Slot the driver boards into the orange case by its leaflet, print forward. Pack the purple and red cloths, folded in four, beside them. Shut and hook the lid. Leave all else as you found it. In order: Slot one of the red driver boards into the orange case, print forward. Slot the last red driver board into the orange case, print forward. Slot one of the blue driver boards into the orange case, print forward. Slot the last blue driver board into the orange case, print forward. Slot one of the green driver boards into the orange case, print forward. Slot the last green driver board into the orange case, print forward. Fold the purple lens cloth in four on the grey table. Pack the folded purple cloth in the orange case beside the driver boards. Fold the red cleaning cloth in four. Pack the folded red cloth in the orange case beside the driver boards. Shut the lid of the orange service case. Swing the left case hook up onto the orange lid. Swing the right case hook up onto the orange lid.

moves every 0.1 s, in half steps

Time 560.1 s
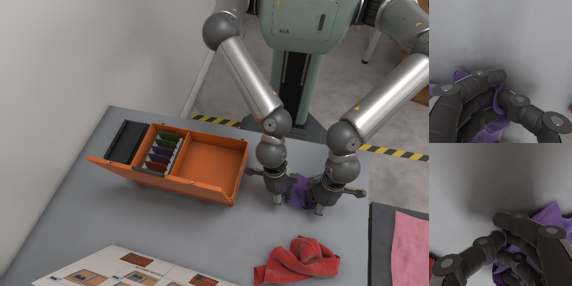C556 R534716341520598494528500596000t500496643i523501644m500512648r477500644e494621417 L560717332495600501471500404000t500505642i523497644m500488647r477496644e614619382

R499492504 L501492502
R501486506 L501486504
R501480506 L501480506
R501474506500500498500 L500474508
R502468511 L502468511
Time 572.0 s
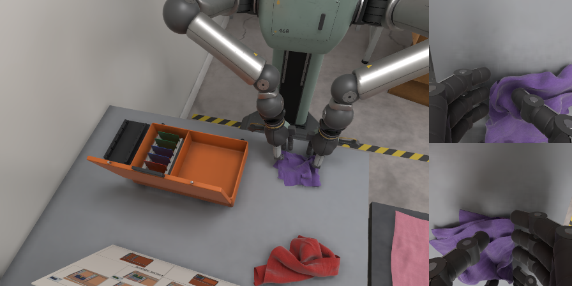C556 R539716382523597493528500596026t500478645i523521647m500521647r477521647e468613428 L566717372495600502471500404026t500522645i523479647m500479647r477479647e634612385

hold
hold
hold
Rt500499500i500502500m500502500r500502500 Lt500501500i500499500m500499500r500499500
Rt500498500 Lt500502500i500498500m500498500r500498500
Ri500502500r500502500 Li500498500r500498500
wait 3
R500496502t500497500i500503500m500503500r500503500 L501496502t500503500i500497500m500497500r500497500
R499492504t500494500i500506500m500507500r500506500 L501492504t500506500i500494500m500494500r500494500
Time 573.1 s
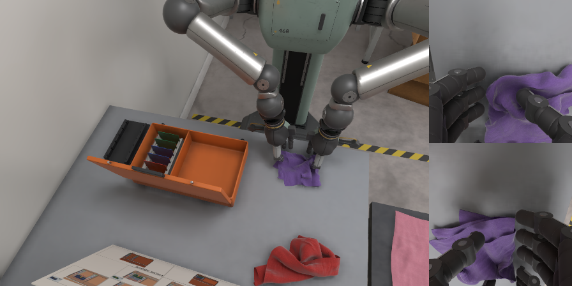C556 R539716382523597493528500596034t500473645i523525647m500525647r477525647e468613428 L566717372495600502471500404034t500527645i523475647m500475647r477475647e634612386

R499486504t500492500i500508500m500508500r500508500 L501486504t500508500i500492500m500492500r500492500
R497480505499500498500 L501480504
R497474505 L501476504
R495470505499500496500i500501500r500501500 L501474504
R493470504499500496500 L501472502
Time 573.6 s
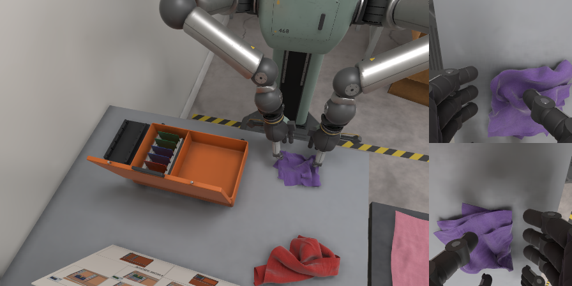C556 R538711382525597492528500596049t500466645i523533647m500533647r477533647e466610431 L566712373495600502471500404049t500534645i523467647m500467647r477467647e636609387

R491470504499500496500 L502474500
R489470504497500493500 L503474497499500498500
R487470503498500491500 L502474490
R482472500498500491500 L501474486499500496500
R480472497498500491500 L503478480
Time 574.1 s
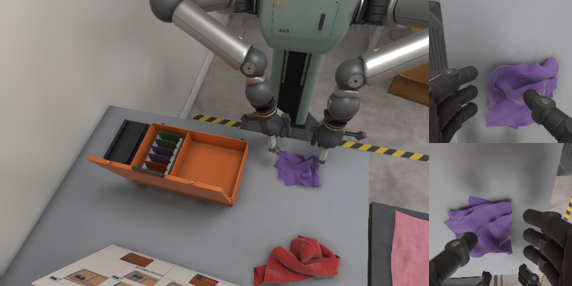C556 R535703382531595491529500596050t500465645i523533647m500533647r477533647e459609436 L567705371496600501471500404050t500535645i523467647m500467647r477467647e636605389

R480474497498500491500 L501482478499500498500
R481474495496500493500e478496524 L502486476
R479476493496500493500e480496522 L501490478499500498500
R479478493498500491500 L501496480
R480478489498500491500 L499498477
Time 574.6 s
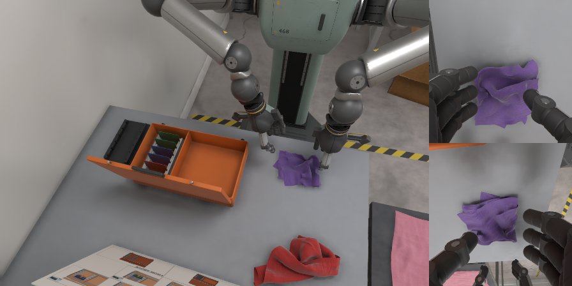C556 R530697381538592488529500596050t500465645i523533647m500533647r477533647e452608443 L567702364498600500471500404050t500535645i523467647m500467647r477467647e634604389

R480480487496500491500 L500500475500500498500
R483482486496500491500 L500500475
R481484483498500491500 L500502475499500498500e480498497
R485488484497500493500 L499502479
R487490487497500493500 L498502483
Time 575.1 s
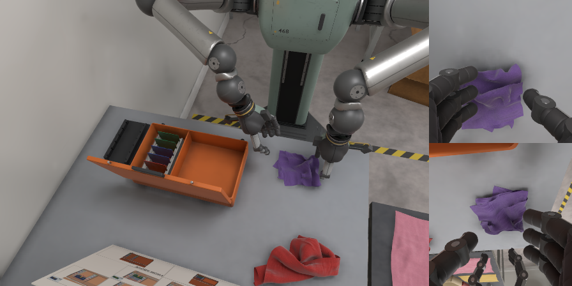C556 R525692376546588486529500596050t500465645i523533647m500533647r477533647e447610446 L567703357500600500471500404050t500535645i523467647m500467647r477467647e629604388

R492494492 L500502490
R495496495 L499500494
L500498498
L502498500
R501498502
hold
